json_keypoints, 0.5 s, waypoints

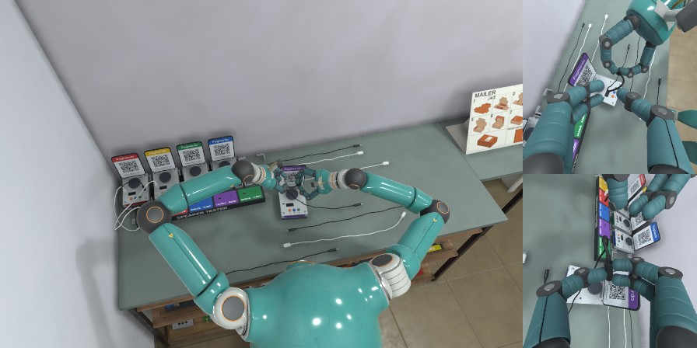R 492 -91 244, 45 70 -56, 77 1 64, 5, tips 0 -12 128, 12 10 131, -12 9 131. L 481 -29 303, 23 -64 -74, -97 -20 -13, 18, tips 0 18 145, 12 -17 147, -12 -17 146. Base. Camera -257 201 1388, 58 -12 -80, -21 -98 -1
{"right": {"points": [438.6, -174.8, 311.1, 482.9, -91.0, 236.5, 501.9, -90.6, 252.3], "thumb": [0.0, -12.0, 128.3], "index": [11.5, 10.1, 130.7], "middle": [-11.5, 9.4, 131.0]}, "left": {"points": [453.4, 47.9, 390.8, 462.7, -32.4, 300.1, 499.2, -24.7, 304.9], "thumb": [0.0, 18.1, 145.3], "index": [11.5, -16.7, 146.5], "middle": [-11.5, -16.7, 146.3]}, "base": [0.0, 0.0, 0.000]}

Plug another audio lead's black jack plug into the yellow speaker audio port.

{"right": {"points": [439.0, -175.0, 311.6, 484.6, -91.1, 238.2, 500.0, -90.8, 250.9], "thumb": [0.0, -5.0, 124.2], "index": [11.5, 1.1, 124.7], "middle": [-11.5, 2.7, 127.4]}, "left": {"points": [457.1, 41.8, 381.5, 463.7, -48.1, 300.0, 493.9, -27.6, 288.8], "thumb": [0.0, 18.5, 145.6], "index": [11.5, -16.6, 146.5], "middle": [-11.5, -17.1, 146.4]}, "base": [0.1, -0.1, 0.000]}
